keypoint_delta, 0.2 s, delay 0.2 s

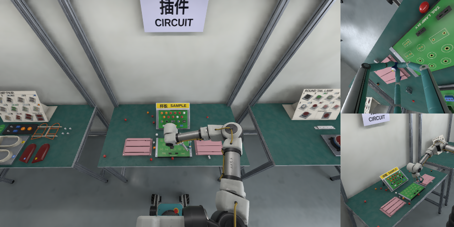R 143 1038 423, 50 86 -4, -25 19 95, 10, tips 0 -15 199, 5 3 197, -11 8 199. Base. Camera 1882, 0 81 58, 100 0 0

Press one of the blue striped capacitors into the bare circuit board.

R593522484496505520501499501t500508497i497499499m508491496 B500500500
